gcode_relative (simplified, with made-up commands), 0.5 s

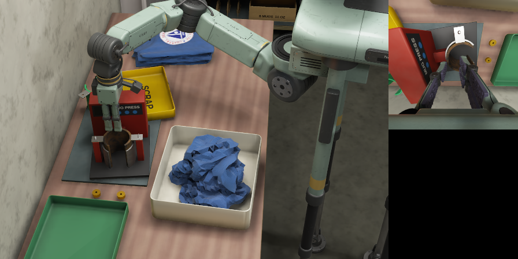R 671 248 150, 1 0 -100, -19 98 0, 28. Base. Camera 31 1442 1354, 24 -69 -68, -95 -30 -2

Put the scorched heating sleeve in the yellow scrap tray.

G91 G1 X-0.1 Y-9.2 Z-13.9 A0.3 B0.2 C7.3 S27.9
